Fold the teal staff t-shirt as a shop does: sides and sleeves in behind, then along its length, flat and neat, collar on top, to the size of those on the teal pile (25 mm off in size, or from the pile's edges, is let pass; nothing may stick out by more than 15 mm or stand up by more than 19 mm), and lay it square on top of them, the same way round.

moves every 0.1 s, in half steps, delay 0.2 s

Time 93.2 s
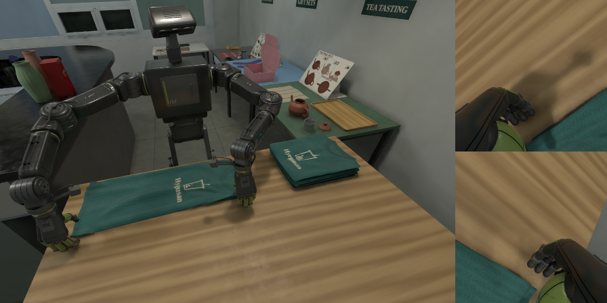C539 R362659344489590542523543413058t515510624i521583625m504583625r488584622l472586609e341585416 L504660382489590542477457587058t515490625i521417626m504417625r487416622l473415610e542595451

R504470489472500493500 L504470489475500494500
R505460493474500492500 L505462493472500493500
R502452498474500492500 L504454499472500493500
R501446506475500494500 L501448506475500494500e522478518
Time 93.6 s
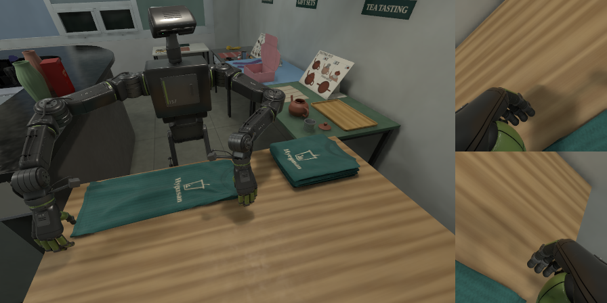C539 R363654341494597524525524406058t515510624i521583625m504583625r488584622l472586609e334583422 L505654378494597523475476594058t515490624i521417626m504417625r487416622l473415610e546593454

R499444514477500494500 L498444513477500494500e519476517
R496446521479500494500 L496448523479500494500e522480522
R494452525481500495500e463490545 L495456527481500495500
R497470519487500496500 L497474519487500498500
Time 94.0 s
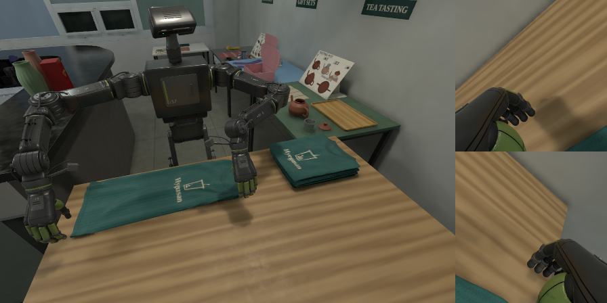C539 R362642342499600505526505404058t515510624i521583625m504583625r488584622l472586609e324581431 L505643380499600505475495597058t515490624i521417626m504417625r487416622l473415610e551588460

L499490506
hold
hold
R501498504
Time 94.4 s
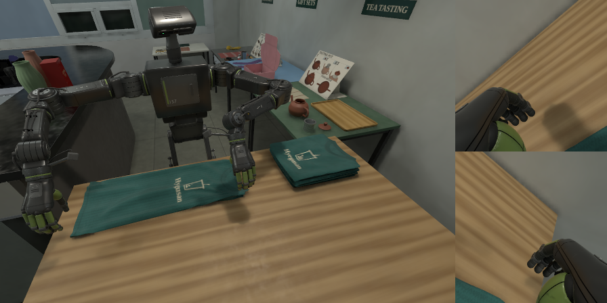C539 R362639344500600500526499403058t515510624i521583625m504583625r488584622l472586609e321580435 L504639382500600500475500597058t515490624i521417626m504417625r487416622l473415610e553587461

hold
L501496506
hold
L503498504
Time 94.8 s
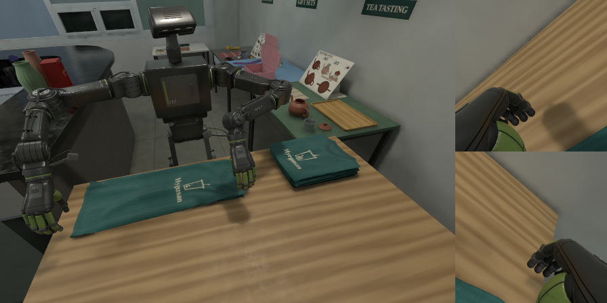C539 R362639344500600500526500403058t515510624i521583625m504583625r488584622l472586609e321580435 L504639382500600500475500597058t515490624i521417626m504417625r487416622l473415610e553587462

hold
hold
hold
R511492506500494500500 L492492514500506500500
R522488508500486500500 L484486523500512500500
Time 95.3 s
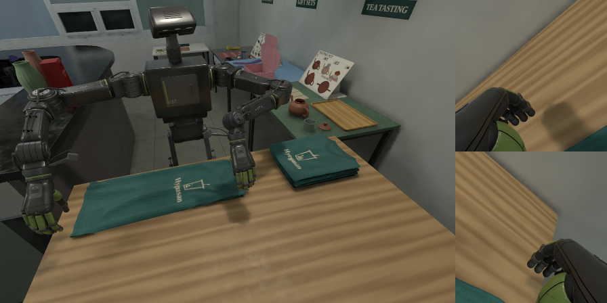C539 R362639344500600500526500403058t515510624i521583625m504583625r488584622l472586609e321580435 L504639382500600500475500597058t515490624i521417626m504417625r487416622l473415610e553587462

R528484509500482500500 L479484528500516500500
R528484511500480502500 L475484529500518500500
R532484510500476500500 L473482531500520500500
R535484512500476500500 L470480534500522500500
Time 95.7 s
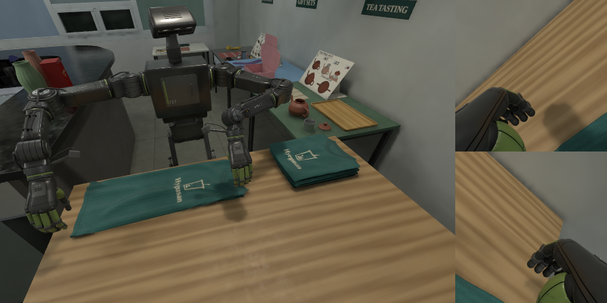C539 R366637345500600500536500407058t515510624i521583625m504583625r488584622l472586609e321579434 L500637387500600500484500599058t515490624i521417626m504417625r487416622l473415610e554586464

R537484514500474500500 L466480535500524500500
R539484515500472500500 L464482535500524500500
R541486515500472500500 L462484537500526500500
R543488515500472500500 L460486538500526500500
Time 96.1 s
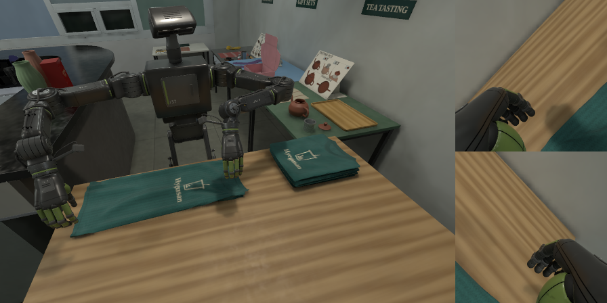C539 R374634348500600500553500416058t515510624i521583625m504583625r488584622l472586609e323579433 L493633394500600500501500600058t515490624i521417626m504417625r487416622l473415610e556585465

R546490516500472500500 L458488538502528502500e500490498
R546494518500470500500 L454488539502530502500e497490494
R548496518500468500500 L454492537500530500500e494496491
R550498519500468498500 L450496537500530500500e492500487
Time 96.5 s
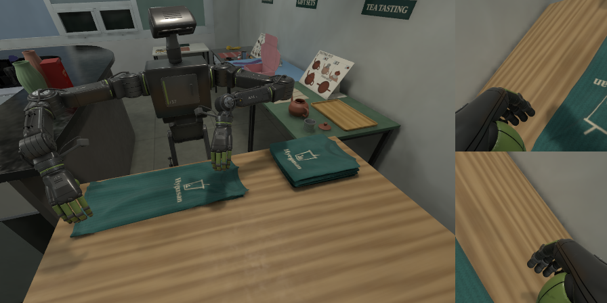C539 R383632351500600500571500429058t515510624i521583625m504583625r488584622l472586609e325579430 L484630401500600500522500598058t515490624i521417626m504417625r487416622l473415610e555583465

R551500521500470500500 L448498538500530500500e489502484
R549500524500470500500 L447500536500530500500e486502480
R551502523500468500500 L445502534500532502500e484500478
R551504523500468500500 L443504533500532502500
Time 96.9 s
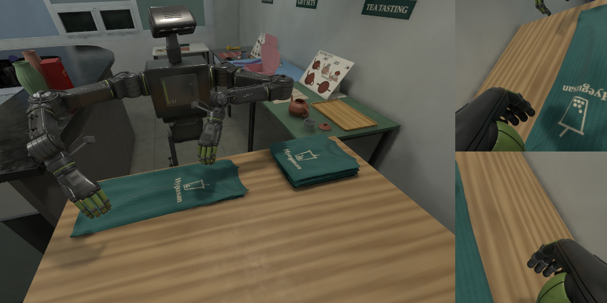C539 R394633355500600500585500448058t515510624i521583625m504583625r488584622l472586609e329580426 L472630409500600500544500590058t515490624i521417626m504417625r487416622l473415610e553583462

R551504525500470500500e523500480 L441506533500532500500
R551504525500470500500e525500479 L441508533500532500500
R549506524500472500500e528502477 L440508529500532500500
R549508524500474500500 L442510527500530500500
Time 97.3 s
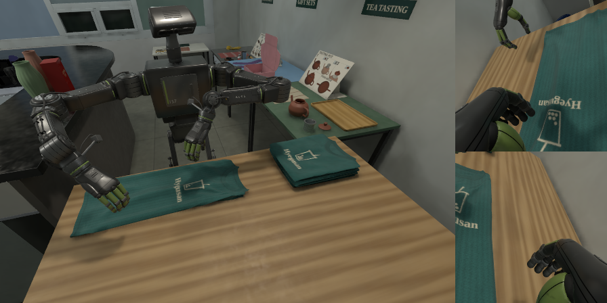C539 R405634360500600500595500470058t515510624i521583625m504583625r488584622l472586609e334580421 L459631416500600500564500576058t515490624i521417626m504417625r487416622l473415610e548583456

R549504522500474498500 L443508524500528502500
R547506522500474500500 L445510522500526502500
R542512521500476500500 L448514517500526500500
R542514521500478500500 L450516515500524500500
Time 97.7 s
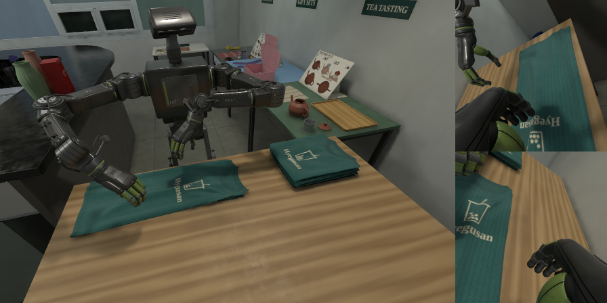C539 R415636365500600500600500490058t515510624i521583625m504583625r488584622l472586609e340582417 L446634421500600500580500560058t515490624i521417626m504417625r487416622l473415610e540586449

R542516521500480500500 L454518514500522500500
R540518519500480500500 L456520514500522500500e464512478
R535520516500482500500 L457524512500520502500e464510480
R533520516500484500500 L459526509498518502500
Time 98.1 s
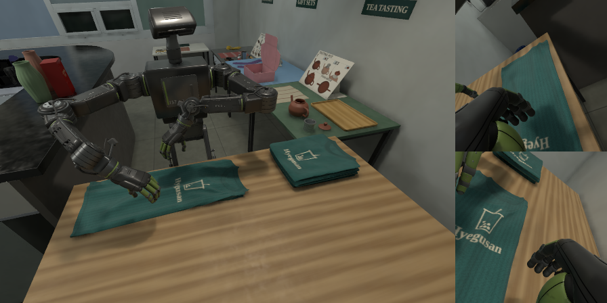C539 R424640369500600500600500507058t515510624i521583625m504583625r488584622l472586609e346584413 L435638424501600500590499544058t515490624i521417626m504417625r487416622l473415610e531588443

R531520517500486500500 L463526509500516500500
R529516513498486500500 L467522506500514500500
R526516512498488500500 L470522505500512500500
R523514512500490500500 L476518504498510500500
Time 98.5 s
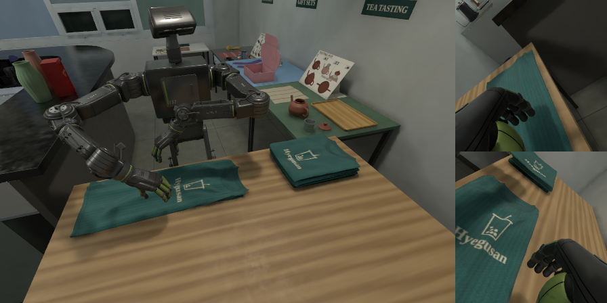C539 R431645372500600500598500520058t515510624i521583625m504583625r488584622l472586609e352587410 L425644426500600501595499532058t515490624i521417626m504417625r487416622l473415610e523591439

R514506508 L487510504498506502500
R505500505
L500498502500500500500
hold
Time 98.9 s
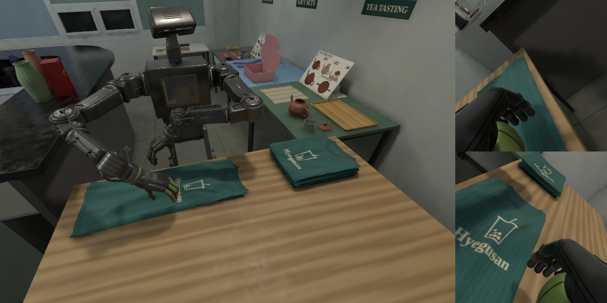C539 R435647373500600500597500526058t515510624i521583625m504583625r488584622l472586609e354588409 L421647426500600500597500526058t515490624i521417626m504417625r487416622l473415610e520594438

hold
L502498502
L504498501
L504498499
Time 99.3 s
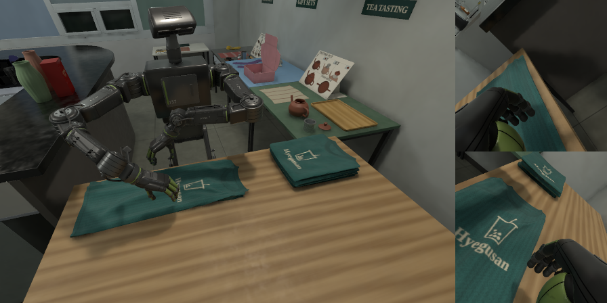C539 R435647373500600500597500525058t515510624i521583625m504583625r488584622l472586609e354588409 L421647426500600500597500526058t515490624i521417626m504417625r487416622l473415610e520593438

hold
hold
hold
R500504502t500496500i500504500m500504500r500504500l500504500e502498500 L500504502t500504500i500496500m500496500r500496500l500495499
R501510504e502502500 L502512502
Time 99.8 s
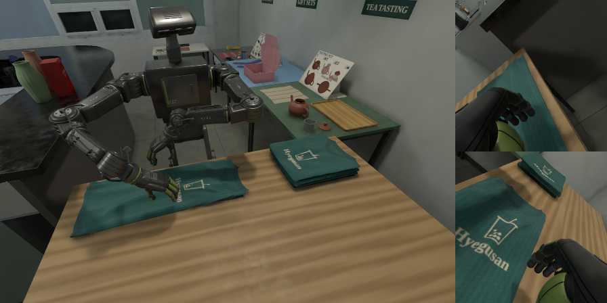C539 R435647373500600500597500525058t515510624i521583625m504583625r488584622l472586609e354588409 L421647426500600500597500526058t515490624i521417626m504417625r487416622l473415610e520593438

R501520506e502506500 L502522498
R501530506 L501532496l500500501
R499534506m500501500 L501538496l500500501
R499538506 L503538495
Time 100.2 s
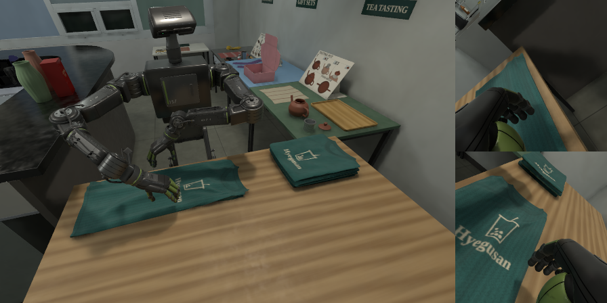C539 R435651374500600500597500525065t515507624i521587625m504587625r488588622l472590609e354589409 L421651425500600500597500526066t515493625i521413626m504413625r487412622l472410609e520596438

R497536507 L503536495
R499532508 L501534496
R499522506 L502526498
R499514504 L502516500
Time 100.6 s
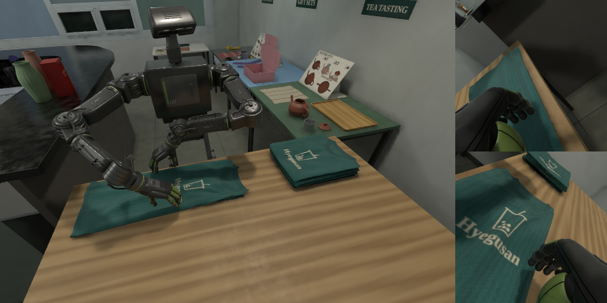C539 R434659375500600500597500525066t515506624i521587625m504587625r488588622l472590609e354594410 L422660423500600500597500526066t515494625i521413626m504413625r487412622l472410609e520602439

R500506502 L502506500
hold
hold
hold
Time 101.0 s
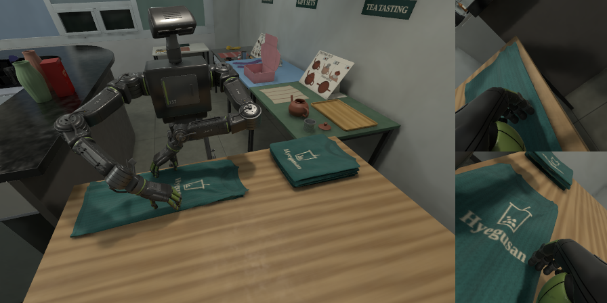C539 R434663375500600500597500525066t515506624i521587625m504587625r488588622l472590609e355595410 L422663423500600500597500526066t515494625i521413626m504413625r487412622l472410609e519603439

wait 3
L498498502
hold
hold
L503498504
hold
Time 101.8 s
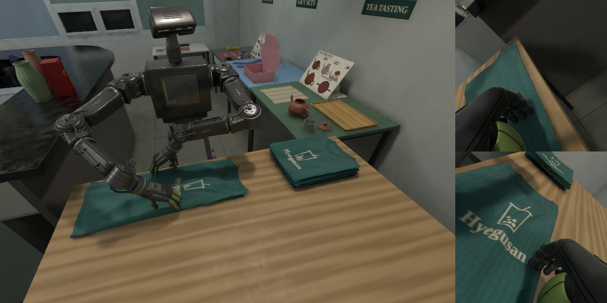C539 R434663375500600500597500525066t515506624i521587625m504587625r488588622l472590609e355595410 L421663423500600500597500526066t515494625i521413626m504413625r487412622l472410609e519603439

R501502504 L502502502
R501506504 L500506502
R500510502 L500510502
R502512502 L500514502
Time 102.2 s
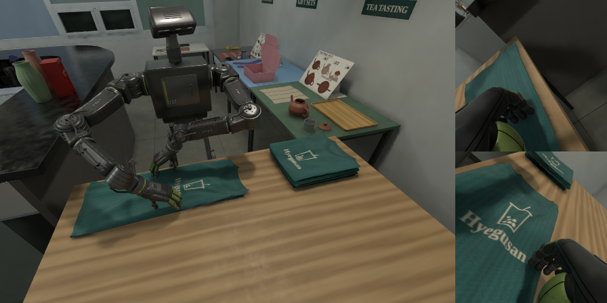C539 R434663375500600500597500525066t515506624i521587625m504587625r488588622l472590609e354596410 L421664423500600500597500526066t515494625i521413626m504413625r487412622l472410609e519604440

R502512502 L502512502
R502508502 L502508502
R500504502 L502506502
hold
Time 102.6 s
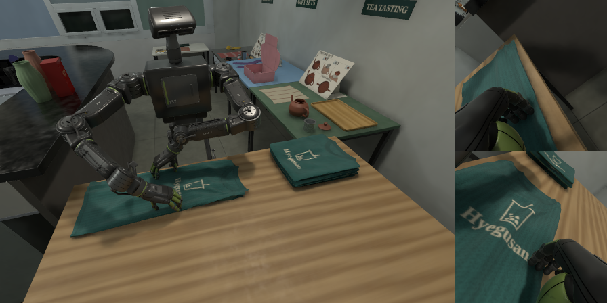C539 R434666375500600500597500525066t515506624i521587625m504587625r488588622l472590609e355597410 L421666423500600500597500526066t515494624i521413626m504413625r487412622l472410609e519605440

hold
R500506502
R500508502m499500500
R500508502m499501500 Lm501498501
Ri500501500 Li500500499m501498500
hold
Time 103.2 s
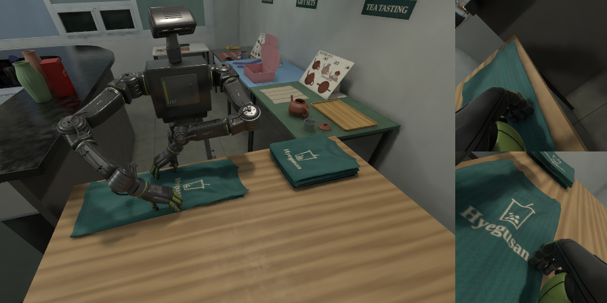C539 R434666375500600500597500525066t515506624i521587625m504587625r488588622l472590609e355597410 L421666423500600500597501526066t515494624i521413625m504413625r487412622l472410609e519605440

Rt499501500 Lt500499500
hold
Rm499501501 Li500500501
Lm500498501
Rt499506500i500495501m500495501r500495500l500496500 Lt500495500i500507501m500504501r500505500l500506500
Rt499505500i500494500m500495500 L503504504i500505500
Rt500505500i500495500m500495500l500496500 Lm500505500r500505500l500505500
Rt500505500i500496500m500495500r500495500l500496500 L503506504t500495500i500505500m500505500r500505500l500505500
Ri500495500m500495500r500495500l500495500 Li500505500m500505500r500505500l500505500
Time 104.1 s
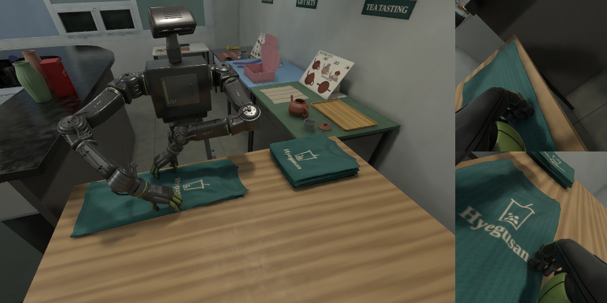C539 R434666375500600500597500525061t515508624i521584625m504584625r488583622l472585609e355597410 L421666423499600500597501526061t515491624i521416625m504416625r487416622l473416609e519605440

Rt500505500m500495500r500495500 Lt500495500i500505500m500505500r500505500l500505500
Rt500505500i500495500m500495500r500495500l500496500 Lt500495500i500505500m500505500r500505500l500505500
Rt500505500i500495500m500495500r500495500l500496500 Li500505500m500505500r500505500l500505500
Rt500506500i500495500m500495500r500495500l500496500 Lt500495500i500505500m500505500r500505500l500505500
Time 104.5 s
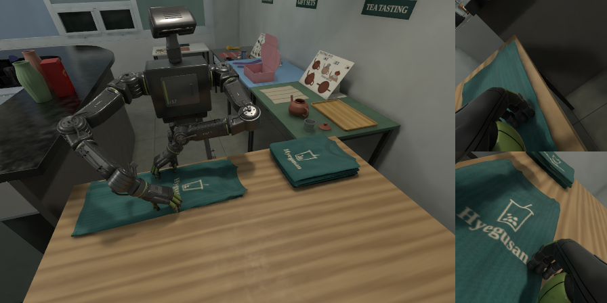C539 R434666375500600500597500525055t515510624i521580625m504579625r488578622l472580609e355597410 L421666423499600500597501526054t515488624i521419625m504420625r487422622l473422609e519605440

Rt500501500i500495500m500495500r500494500l500496500 Lt501495500i500505500m500505500r500505500l500505500
Ri500495500m500495500r500494500l500496500 Lt501495500i500505500m500505500r500505500l500505500
Rt500499500i500495500m500495500r500494500l500495500 Lt501495500i500505500m500505500r500505500l500505500
Ri500495500m500495500r500494500l500495500 Lt500495500i500505500m500505500r500505500l500505500
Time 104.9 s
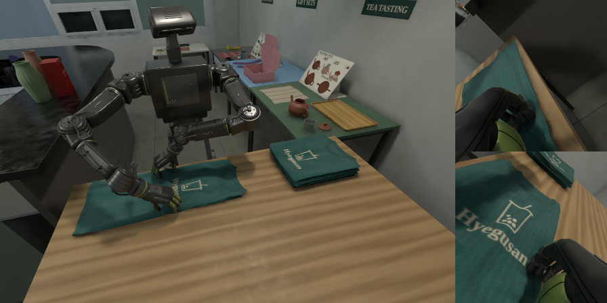C539 R434666375500600500597500525048t515512624i521575625m504574625r488571622l472575609e355597410 L421666423499600500597501526046t515485624i521423625m504425625r487429622l472429609e519605440

Ri500495500m500495500r500494500l500495500 Lt500494500i500505500m500505500r500505500l500505500
Ri500494500m500495500r500494500l500495500 Lt500494500i500505500m500505500r500505500l500505500
Ri500494500m500495500r500494500l500494500 Lt501494500i500506500m500505500r500505500l500505500
Ri500494500m500495500r500494500l500494500 Lt501493500i500506500m500505500r500505500l500505500
